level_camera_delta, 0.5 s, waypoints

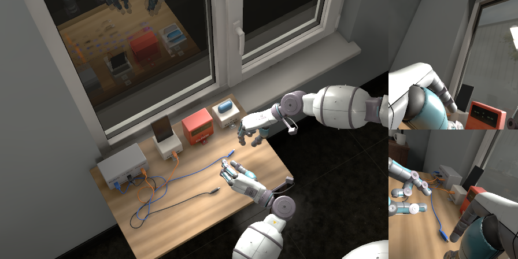R 82 1878 927, -20 96 -21, -98 -18 12, 8, tips 21 38 153, 23 78 155, 9 54 93. L 7 1852 827, -45 34 83, 79 59 19, 8, tips 22 -38 153, 24 -78 155, 9 -54 93. Base. Camera 1946, -6 88 46, 100 7 0

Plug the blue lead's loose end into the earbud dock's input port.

R477511491471542499501t500500500i500500500m500500500 L547497492497517525501t500500500i500500500m500500500
